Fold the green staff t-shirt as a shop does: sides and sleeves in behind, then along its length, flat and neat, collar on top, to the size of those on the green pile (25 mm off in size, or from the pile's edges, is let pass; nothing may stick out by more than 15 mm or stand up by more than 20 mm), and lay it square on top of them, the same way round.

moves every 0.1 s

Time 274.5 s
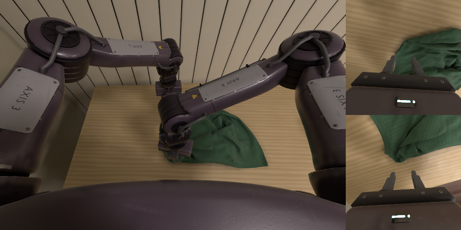C558 R503645292501600499597499476044e566548310 L496645358501600500600499508044e447543310 E500558

R502493498500502501500 L500492499
R501496498 L500495499
hold
R500499499
hold
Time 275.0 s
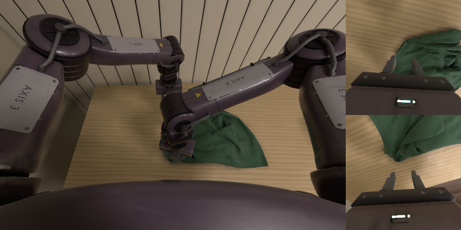C558 R504644292500600499597500474044e568547309 L496644358500600500600500508044e447542310 E500558

hold
hold
L500499498
hold
R499500498 L499499498
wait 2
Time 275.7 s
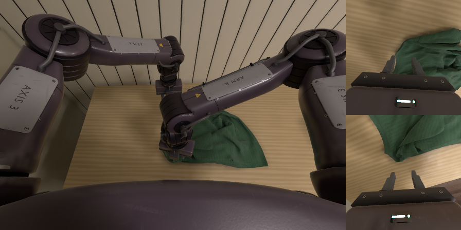C558 R503644291500600499597500474044e568547309 L496644358500600500600500508044e447542310 E500558

hold
B500498500
B499490500
B497480500
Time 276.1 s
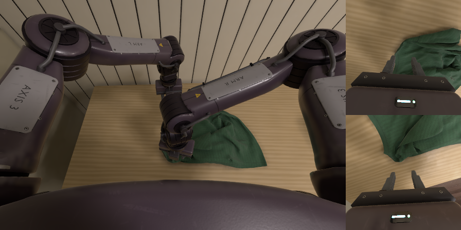C558 R504644291501600499597499474044e569547309 L497644358500600500600500508044e448541310 E500558

R503499499 B495470500
B493461500
B492452500
B492447500
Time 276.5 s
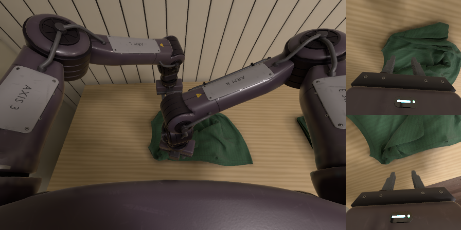C558 R504644291500600499597500474044e566547310 L497644358500600500600500508044e445542310 E500558

B491443500
B491442500
B491442501
B491444500
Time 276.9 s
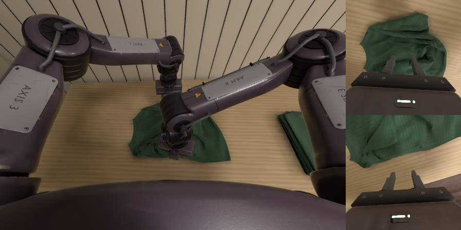C558 R503644292500600499597500474044e565547310 L496644358500600500600500508044e444542310 E500558

B492447500
B493452500
B494459500
L497500499 B495468500
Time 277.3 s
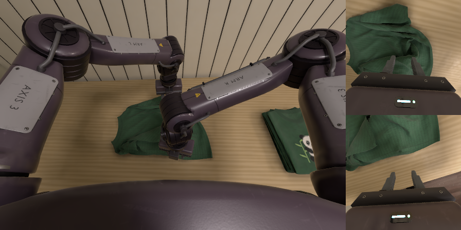C558 R503644292500600499597500474044e565547310 L495644358500600500600500508044e444542310 E500558

B496478500
B498488500
hold
hold
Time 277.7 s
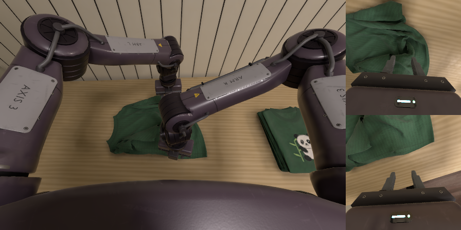C558 R502644292500600499597500475044e567547310 L495644358500600500600500508044e446542310 E500558

hold
hold
hold
hold
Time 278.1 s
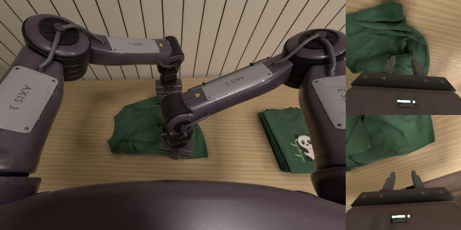C558 R503644292500600499597500474044e568547309 L496644358500600500600500508044e447542310 E500558

hold
hold
hold
R501500499 L498499498
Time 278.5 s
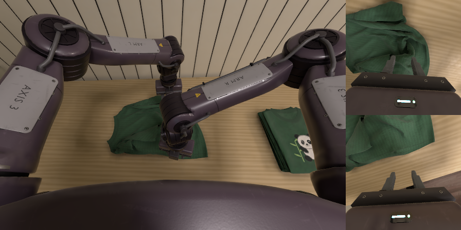C558 R503644292500600499597500474044e568547309 L496644358500600500600500508044e447542310 E500558

R504501499 L496499497
R508502500500499500500 L493500496
R512502501500498500500 L491500495500501500500
R515503501500498500500 L488500494
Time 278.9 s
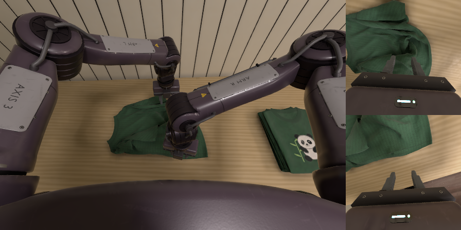C558 R507645292500600499597500476044e571547309 L493644357500600500600500508044e444541310 E500558

R517504502501498500500 L485501493500501500500
R519505502501497500500 L483501493
R520505502500497500500 L482501492500501500497
R521506503500497500500 L481501491
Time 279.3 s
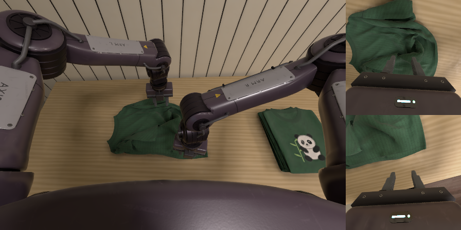C558 R516647294500600500598500480044e580547307 L485645354500600500600500506044e437540310 E500558

R522507502500496500500 L480502491500501500500
R521507502500496500500 L480502490500502500500
R521507503500497500500 L480502489500502500497
R520507503500497500500 L481502489
